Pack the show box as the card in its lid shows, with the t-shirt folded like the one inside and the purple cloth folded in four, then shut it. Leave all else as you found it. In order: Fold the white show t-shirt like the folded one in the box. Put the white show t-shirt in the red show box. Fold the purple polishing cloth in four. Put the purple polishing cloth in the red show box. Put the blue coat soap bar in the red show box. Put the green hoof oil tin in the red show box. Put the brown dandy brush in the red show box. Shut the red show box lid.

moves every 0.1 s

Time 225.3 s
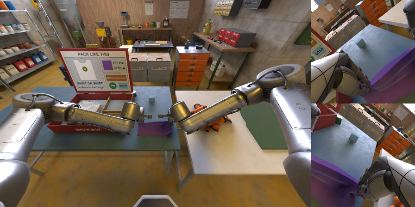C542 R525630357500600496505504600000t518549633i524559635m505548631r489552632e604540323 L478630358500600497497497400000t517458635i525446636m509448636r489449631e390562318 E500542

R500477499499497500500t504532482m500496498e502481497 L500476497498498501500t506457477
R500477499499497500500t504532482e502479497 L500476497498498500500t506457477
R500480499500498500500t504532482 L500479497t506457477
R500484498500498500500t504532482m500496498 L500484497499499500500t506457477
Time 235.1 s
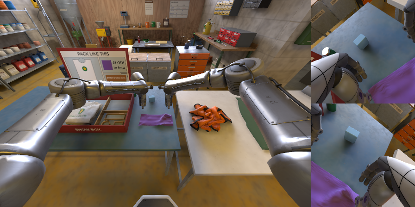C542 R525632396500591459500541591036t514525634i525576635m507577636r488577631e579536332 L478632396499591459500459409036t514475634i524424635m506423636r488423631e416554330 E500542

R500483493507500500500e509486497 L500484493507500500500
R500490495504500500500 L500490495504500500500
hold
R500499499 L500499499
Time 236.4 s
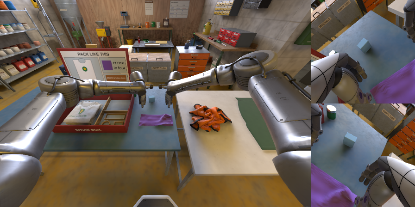C542 R525629395499594466500534594036t514524634i525576635m507577636r488577631e583532330 L478629395499594466500466406036t514475634i524424635m506423636r488423631e412551329 E500542

hold
Rt500498500i500503500m499502500r500503500 L500498498
R498498497502497500500 L497495494501500500500
R495497494503494500500t500498500m500502500 L494490489503500500500
R491497490504490501500 L490485482504500499500
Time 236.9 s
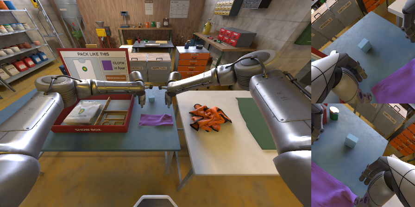C542 R524628394501595468496532595040t514523634i525579635m506579636r488580631e584532330 L476627393499595468500468405036t514475634i524424635m506423636r488423631e409550328 E500542

R489497489505488501500 L488482478504500499500
R489497489505487501500 L486483477504500500500
R490497490505487501500 L486484478504500500500
R491498490505486502500 L486485478504500500500e478490490
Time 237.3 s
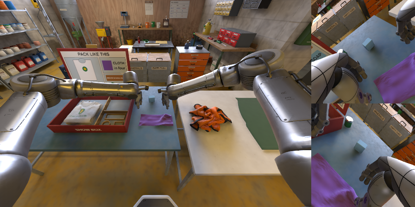C542 R520628391505597475478525594041t514522634i525579635m507579636r488580631e587531329 L471620385500597474500474403036t514475634i524424635m506423636r488423631e397546323 E500542

R490499490505486502500e504502499 L486486478504500500500e478490488
R491498490505487502500e503501499 L485489478504501500500e479493488
R491498491505487502500e503501499 L484491478503501500500
R491499492504487502500 L483492479503502500500
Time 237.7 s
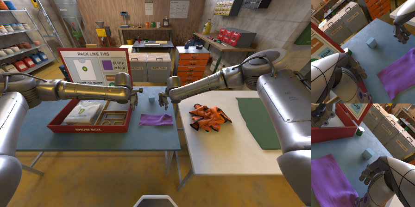C542 R516627388507598484459518590041t514522634i525579635m507579636r488580631e589531329 L465615376500598480499480402036t514475634i524424635m506423636r488423631e387542317 E500542

R491500492503486502500 L483492479503503500500
R491500492502486503500 L482493479503503500500
R492500492502486503500 L482493479503503500500
R492500493502486503500 L482493479503503500500
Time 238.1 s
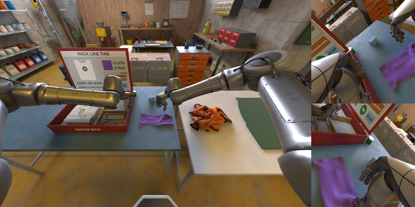C542 R512627385507599489441513580041t514522634i525579635m507579636r488580631e591531328 L457612368499599486495486401036t514475634i524424635m506423636r488423631e377541309 E500542

R492501493502486502500 L481493479503503500500
R492501493502486502500 L480494479503503500500
R492501493502487503500 L480495479503503499500
R493501493502487503500 L480495479503503499500
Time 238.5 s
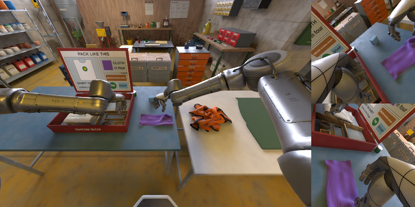C542 R509628383506600493428509568041t514522634i525579635m507579636r488580631e590532328 L450610361499600490491490401036t514475634i524424635m506423636r488423631e368539299 E500542

R493502493502486503500e492495502 L479496479503503500500
R492502494502486503500e487491503 L478496479503503500500
R493503494502486502500 L478496479503503500500
R493504494502486502500 L477497480503503500500
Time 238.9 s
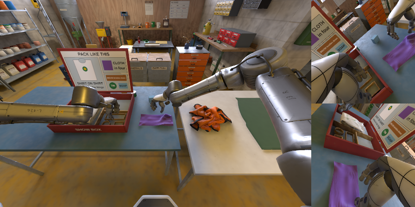C542 R505630381503600497414504550041t514522634i525579635m507579636r488580631e587529329 L439609352500600496486496401036t514475634i524424635m506423636r488423631e359537286 E500542

R494503495503487502500e486495503 L477498481503503500500
R495502495502489502500e494503502 L481499484503502500500
R497502496501492502500 L488498488502502500500
L494499493
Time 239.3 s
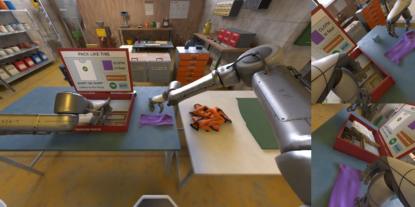C542 R502631380500600500407500536041t514522634i525579635m507579636r488580631e584529330 L431608346500600500482500402036t514475634i524424635m506423636r488423631e354535275 E500542

hold
hold
R500499497
hold
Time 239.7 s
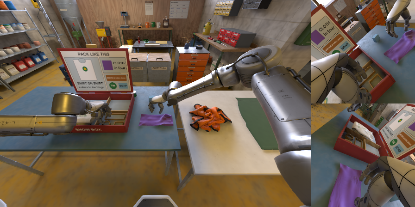C542 R502631380500600500406500535041t514522634i525579635m507579636r488580631e584529330 L431609345500600500482500402036t514475634i524424635m506423636r488423631e353534273 E500542

hold
hold
hold
L502499499
R502499498 L502499500
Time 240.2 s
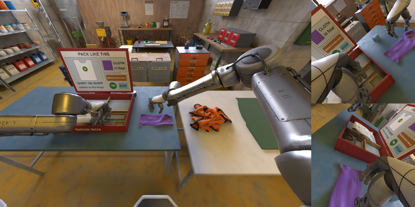C542 R502631380500600500406500535041t514522634i525579635m507579636r488580631e584529330 L431609345500600500482500402036t514475634i524424635m506423636r488423631e353534273 E500542

hold
hold
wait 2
R501500497 B500501500
R502500497
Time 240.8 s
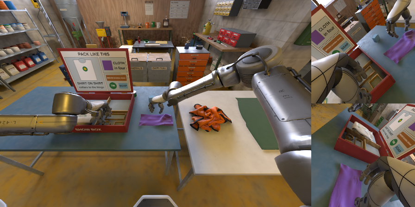C542 R502631380500600500406500535041t514522634i525579635m507579636r488580631e584529330 L431609346500600500482500402036t514475634i524424635m506423636r488423631e353534274 E500542

R503499497 B501502500
R504499497 B502503500
R505499497 B502505500
R505500497 L501499499 B501505500
